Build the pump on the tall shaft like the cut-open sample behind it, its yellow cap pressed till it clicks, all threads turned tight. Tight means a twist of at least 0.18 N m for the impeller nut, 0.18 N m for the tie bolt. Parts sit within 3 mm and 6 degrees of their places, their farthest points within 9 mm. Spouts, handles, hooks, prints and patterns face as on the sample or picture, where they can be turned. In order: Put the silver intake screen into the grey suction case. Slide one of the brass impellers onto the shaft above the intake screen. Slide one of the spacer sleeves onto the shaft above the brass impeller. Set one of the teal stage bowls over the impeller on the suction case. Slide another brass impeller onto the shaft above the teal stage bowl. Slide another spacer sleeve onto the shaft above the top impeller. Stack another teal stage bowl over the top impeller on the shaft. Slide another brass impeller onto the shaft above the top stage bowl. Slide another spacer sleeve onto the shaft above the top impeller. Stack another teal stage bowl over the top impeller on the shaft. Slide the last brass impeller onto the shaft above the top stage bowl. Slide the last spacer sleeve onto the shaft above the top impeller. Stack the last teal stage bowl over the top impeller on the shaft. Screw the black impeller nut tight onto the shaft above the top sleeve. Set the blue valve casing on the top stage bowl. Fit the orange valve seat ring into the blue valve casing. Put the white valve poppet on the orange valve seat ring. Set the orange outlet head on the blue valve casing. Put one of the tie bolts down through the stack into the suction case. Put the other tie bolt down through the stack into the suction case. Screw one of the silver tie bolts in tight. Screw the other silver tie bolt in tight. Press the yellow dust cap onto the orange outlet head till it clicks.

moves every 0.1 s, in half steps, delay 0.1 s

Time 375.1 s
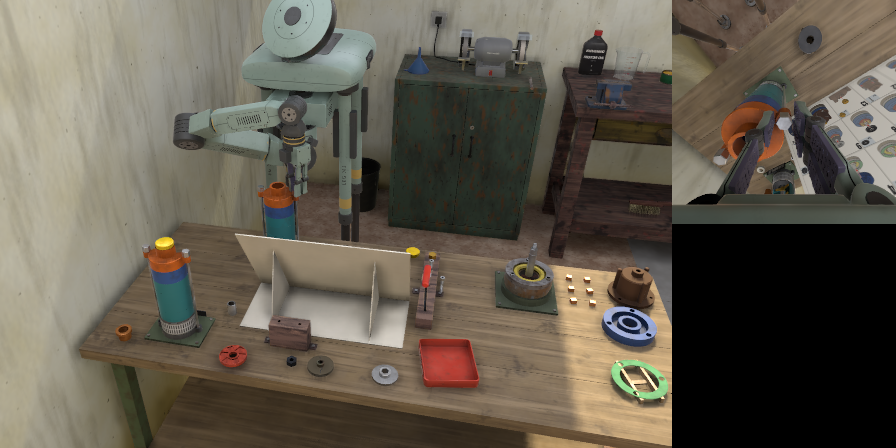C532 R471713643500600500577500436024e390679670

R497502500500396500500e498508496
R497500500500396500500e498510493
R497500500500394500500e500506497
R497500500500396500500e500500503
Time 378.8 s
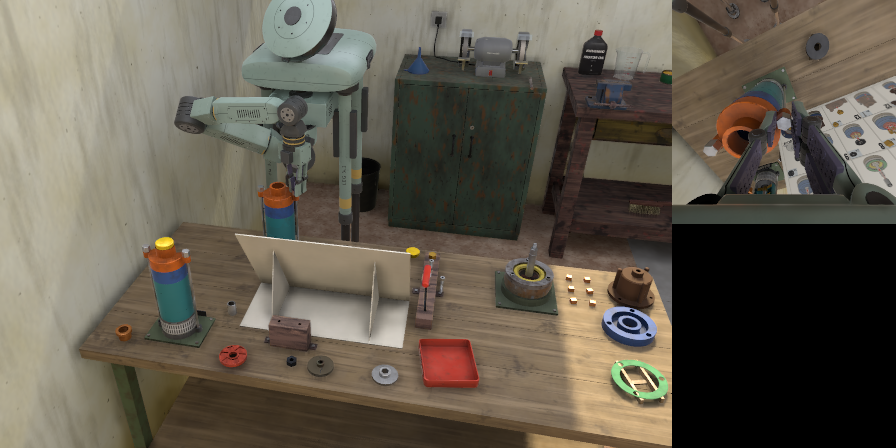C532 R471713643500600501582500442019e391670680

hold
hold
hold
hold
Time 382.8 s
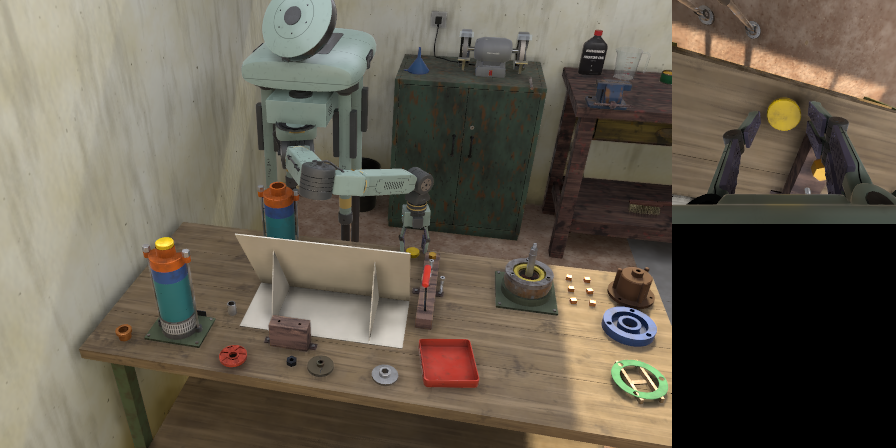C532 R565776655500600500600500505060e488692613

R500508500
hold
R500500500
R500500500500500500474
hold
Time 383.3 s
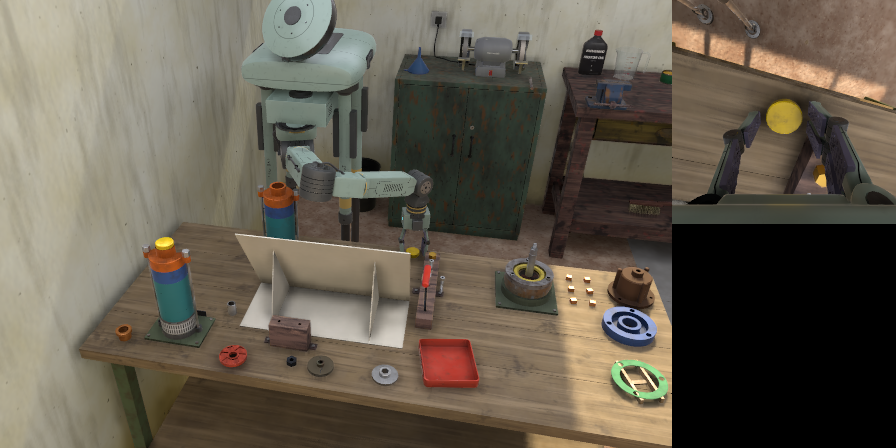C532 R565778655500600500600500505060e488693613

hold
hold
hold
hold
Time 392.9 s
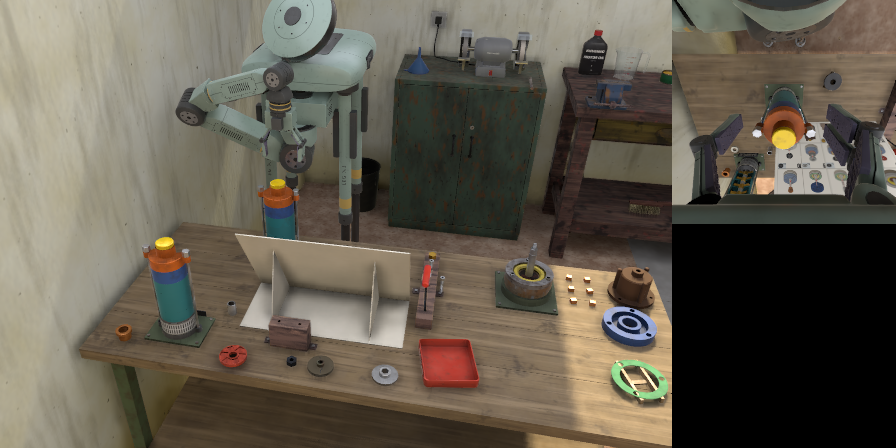C532 R461695661500600501598500479100e388671699

done
